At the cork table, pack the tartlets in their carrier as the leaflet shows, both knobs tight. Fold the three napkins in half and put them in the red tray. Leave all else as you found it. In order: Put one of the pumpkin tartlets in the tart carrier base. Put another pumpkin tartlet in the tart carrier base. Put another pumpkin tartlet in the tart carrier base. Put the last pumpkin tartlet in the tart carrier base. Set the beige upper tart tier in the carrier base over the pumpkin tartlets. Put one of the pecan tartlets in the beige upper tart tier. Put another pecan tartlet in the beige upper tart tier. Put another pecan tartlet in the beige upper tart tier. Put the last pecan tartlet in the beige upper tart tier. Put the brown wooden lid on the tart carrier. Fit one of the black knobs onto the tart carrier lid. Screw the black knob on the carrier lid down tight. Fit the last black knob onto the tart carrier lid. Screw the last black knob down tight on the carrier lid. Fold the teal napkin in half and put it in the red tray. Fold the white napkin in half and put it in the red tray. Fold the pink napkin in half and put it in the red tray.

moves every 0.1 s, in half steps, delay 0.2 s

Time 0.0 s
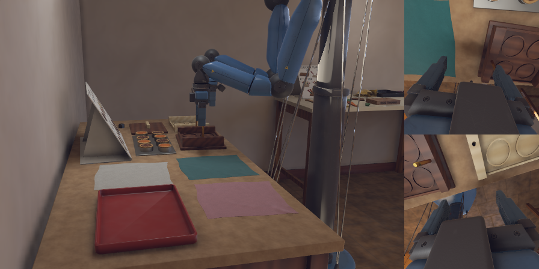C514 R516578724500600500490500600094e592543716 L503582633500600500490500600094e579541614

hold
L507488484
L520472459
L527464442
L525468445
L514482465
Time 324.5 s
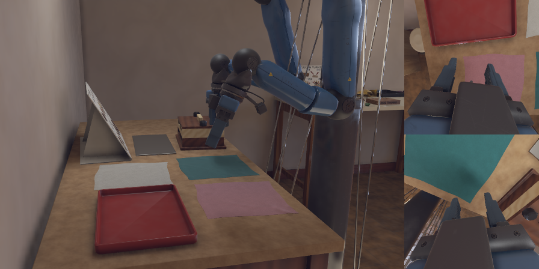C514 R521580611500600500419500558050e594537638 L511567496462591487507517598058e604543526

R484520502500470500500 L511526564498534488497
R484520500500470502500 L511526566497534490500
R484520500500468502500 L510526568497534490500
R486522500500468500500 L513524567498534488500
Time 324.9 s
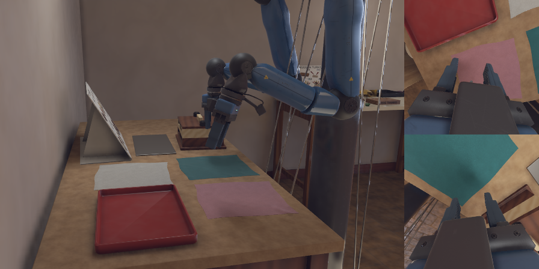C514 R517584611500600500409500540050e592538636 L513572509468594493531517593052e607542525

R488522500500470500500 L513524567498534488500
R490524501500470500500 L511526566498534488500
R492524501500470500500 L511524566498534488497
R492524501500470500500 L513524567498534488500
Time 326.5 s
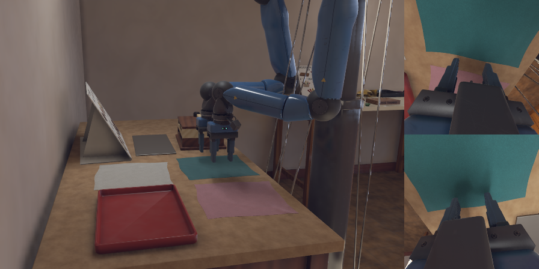C514 R512606611500600500403500475050e588539634 L522601562500600499597500525049e592543524

R500512500 L502526514
R500508500 L501520510
L501510504
R500500500
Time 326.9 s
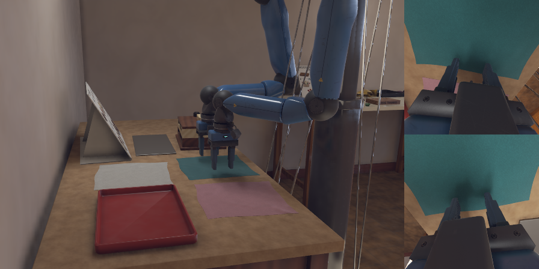C514 R512609611500600500403500476050e588539634 L523608567500600500597500525049e591543525

hold
L500498500
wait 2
R500506500 L500506500
R500512498 L500512500
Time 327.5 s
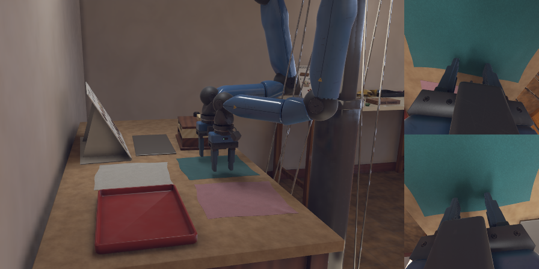C514 R512610611500600500403500476050e588539634 L523609567500600500597500525049e591543525

R500512498 L500514500
R500510498 L498512498
R500506500
R500502500 L500502500
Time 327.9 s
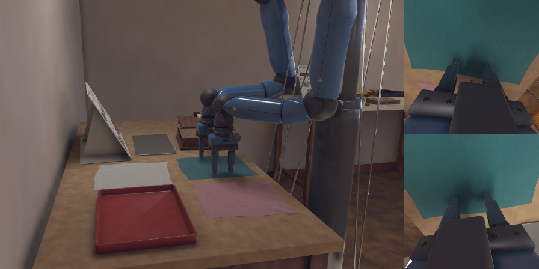C514 R512612611500600500403500476050e587539634 L523612567500600500597500525049e591543525

hold
hold
R500500500
R500502500 L500500500
L500504500
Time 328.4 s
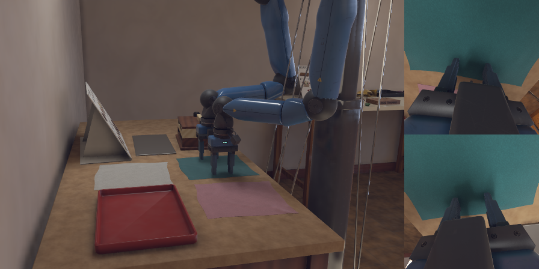C514 R512612611500600500403500476050e587540634 L523613567500600500597500525049e590543525

R500502500 L500506500
R500502500 L500506500
R500502500 L500506500
hold
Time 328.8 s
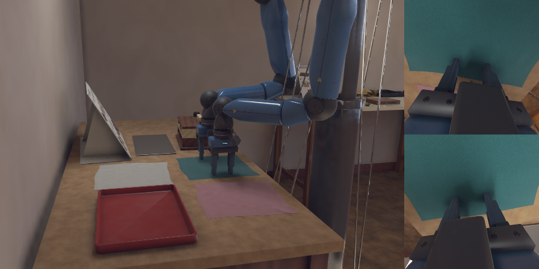C514 R512613611500600500403500476050e587540634 L523613567500600500597500525049e590543526

R500502500
L500504500
R500504500 L500504500502500500500
hold
R500504500500498500500
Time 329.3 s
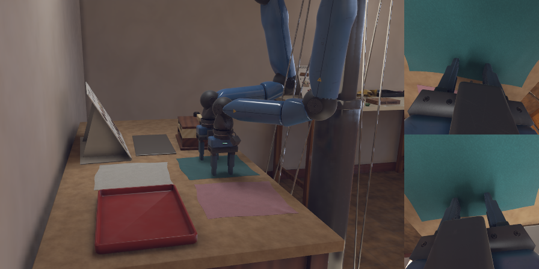C514 R512613611500600500403500476050e587540634 L523613567500600500597500525049e590543526

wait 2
R500504500500500500497 L500506500500500500497
hold
R500504500500500500497 L500506500500500500497
R498504500500500500497 L500506500500500500497
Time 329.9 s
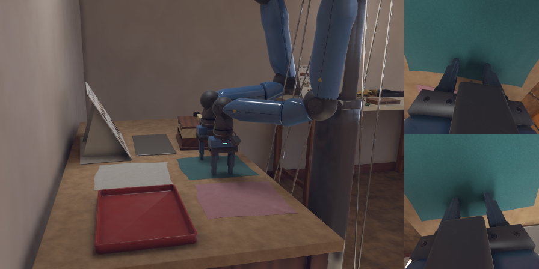C514 R512613611500600500403500475050e587540634 L523613567500600500597500525049e590543526

R498504500500500500497 L500506500500500500497
R500504500500500500497
L500506500500500500497
R500504500500500500497 L500506500500500500497
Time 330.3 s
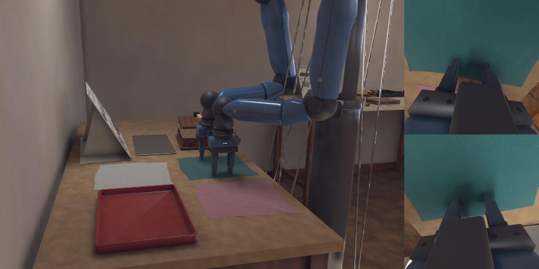C514 R512613611500600500403500475048e587540634 L523613567500600500597500525047e590543526

L500506500500500500497
R500504500500500500497
L500506500502500500497
R498504500500500500497
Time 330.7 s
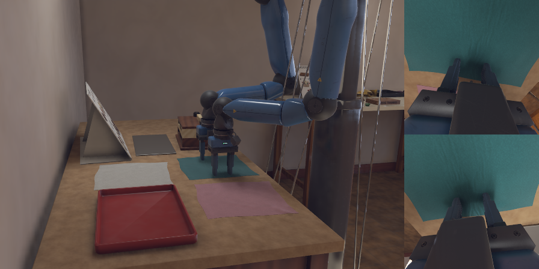C514 R512613611500600500403500475044e587540634 L523613567500600500597500525044e590543526

L500506500500500500497
R500504502500500500497
L500506500500500500497
R500504500500500500497
